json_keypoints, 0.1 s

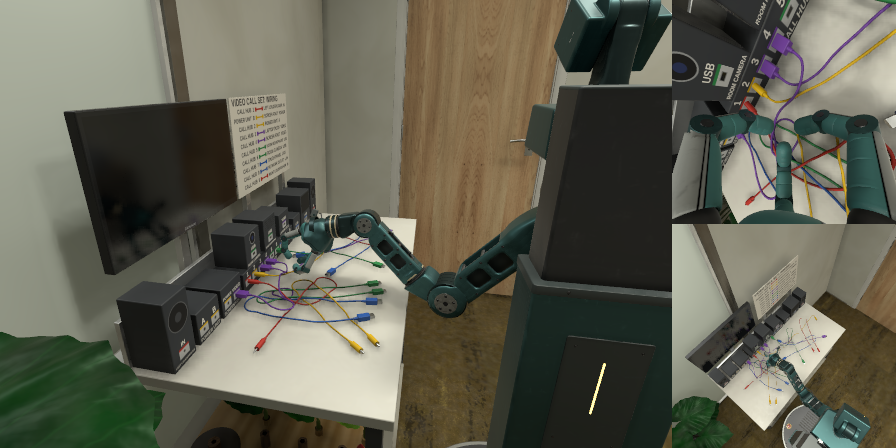R 169 619 72, 0 64 -77, 0 -77 -64, 26, tips 0 -22 137, 19 11 136, -18 11 136. Base. Camera -713 287 535, 91 22 -35, 22 -97 -1
{"arm": {"points": [168.6, 541.6, 164.4, 169.1, 636.4, 87.2, 169.1, 600.8, 57.4], "thumb": [0.0, -21.6, 136.7], "index": [18.7, 10.8, 136.2], "middle": [-18.5, 10.7, 136.2]}, "base": [0.0, 0.0, 0.000]}

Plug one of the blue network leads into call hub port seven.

{"arm": {"points": [207.6, 533.3, 169.7, 212.7, 625.4, 89.4, 210.7, 588.0, 60.3], "thumb": [0.0, -22.1, 136.6], "index": [19.0, 11.4, 136.2], "middle": [-18.4, 10.4, 136.5]}, "base": [0.1, 0.0, 0.000]}
